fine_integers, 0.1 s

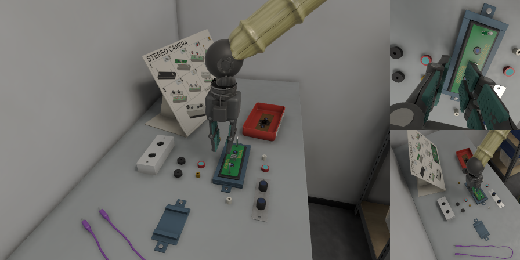R 817 -109 85, 0 0 -100, -99 -17 0, 25. Camera 610 433 498, 40 -74 -54, -89 -45 -5
81702,-10916,8483,-23988,20243,-38,2547

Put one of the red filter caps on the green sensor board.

85156,-9412,7552,-23991,20232,-24,3447
